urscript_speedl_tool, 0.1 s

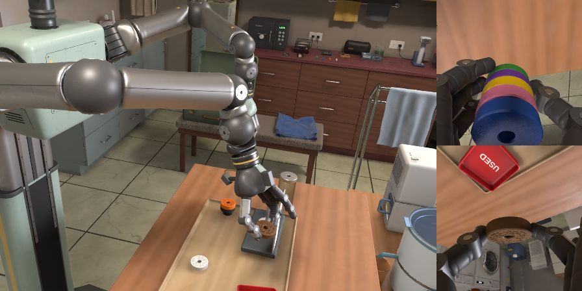R 138 547 707, 33 90 -29, 68 -2 73, 39, tips 0 -30 144, 23 84 143, 0 27 146, -23 78 145. L 109 563 1221, 1 100 0, -87 0 49, 41, tips 0 28 145, 23 -23 146, 0 -30 147, -23 -21 145. Base. Camera 760, 3 44 90, 100 -6 0

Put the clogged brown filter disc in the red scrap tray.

speedl(in_tool([0.015, -0.087, 0.171, 0.17, 0.13, 0.28]), a=5) # right
rq_move(206) # right
set_thumb([0.000, 0.000, 0.000]) # right
set_index([0.000, 0.000, 0.000]) # right
set_middle([0.000, 0.000, 0.000]) # right
set_ring([0.000, 0.000, 0.000]) # right
speedl(in_tool([0.000, 0.000, 0.000, 0.00, 0.00, 0.00]), a=5) # left
rq_move(202) # left
set_thumb([0.000, 0.000, 0.000]) # left
set_index([0.000, 0.000, 0.000]) # left
set_middle([0.000, 0.000, 0.000]) # left
set_ring([0.000, 0.000, 0.000]) # left
set_base([0.000, 0.000, 0.00])
